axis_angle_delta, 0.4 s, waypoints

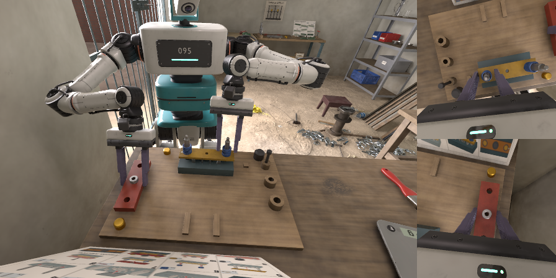R 500 -164 916, 40 -4 -91, -9 -100 1, 56. L 429 136 984, 25 -5 -97, -18 -98 0, 46. Base. Camera 920 21 1390, -80 8 -60, 8 100 3

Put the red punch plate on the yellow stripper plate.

right position: -0.4 1.5 8.0; rotation: 0.02 -0.06 1.00 13.7; gripper: 4.6
left position: 0.1 2.9 6.6; rotation: -0.20 -0.98 -0.01 1.9; gripper: 3.8
base: 0.0 0.0 0.0
